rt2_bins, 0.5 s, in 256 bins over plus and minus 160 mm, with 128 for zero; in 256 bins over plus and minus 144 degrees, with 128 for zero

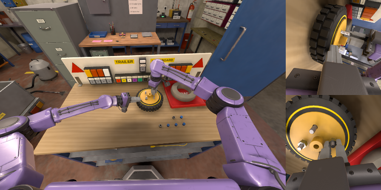R 598 -88 75, 0 0 -100, 82 -58 0, 16. L 542 24 67, 38 -85 -36, 15 -33 93, 0. Base. Head -1 48. Camera 126 -2 570, 67 -1 -74, -1 -100 0

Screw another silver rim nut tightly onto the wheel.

0 132 127 128 128 128 166 171 128 128 128 128 128 128 255 128 128 128 128 128
